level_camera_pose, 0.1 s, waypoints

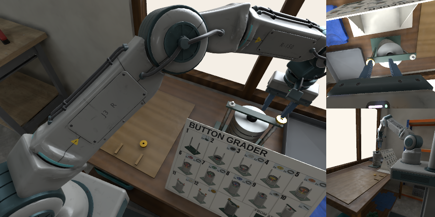R 353 464 370, 0 100 0, -87 0 49, 46. Base. Camera 753, 1 78 63, 100 -2 0
R588616342500600500413500549046 B500500500

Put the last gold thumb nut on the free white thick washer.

R579616342500600500404500527046
